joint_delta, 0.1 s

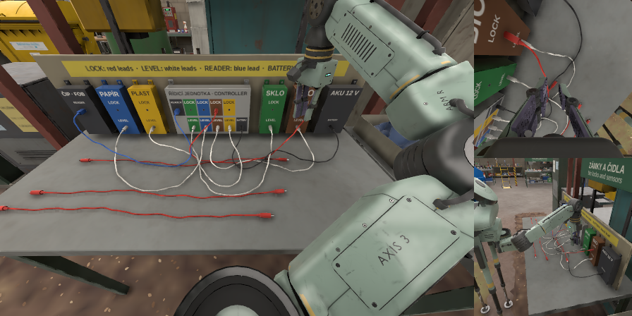R joints 67 118 -71 77 111 -112 80, 703 -210 182, 4 -7 -100, -88 -47 0, 21. Torso joints 522. Base. Head 0 42. Camera 239 0 408, 74 0 -67, 0 -100 0

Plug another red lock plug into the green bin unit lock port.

R508508499518514500603500 B500500500
